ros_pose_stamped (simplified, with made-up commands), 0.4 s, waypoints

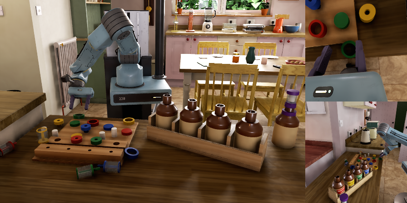R 382 -263 58, 71 -15 -69, -20 -98 1, 55. Base. Camera 1453 -63 464, -93 13 -35, 13 99 1
pose: {position: {x: 0.3824, y: -0.2633, z: 0.0584}, orientation: {x: 0.914, y: -0.090, z: 0.394, w: 0.045}}
gripper: {position: 0.0550}
base: {forward: 0.0000, left: 0.0000, turn_left: 0.000}

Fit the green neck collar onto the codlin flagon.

pose: {position: {x: 0.3795, y: -0.2658, z: 0.0259}, orientation: {x: 0.914, y: -0.089, z: 0.393, w: 0.044}}
base: {forward: -0.0001, left: 0.0000, turn_left: 0.000}
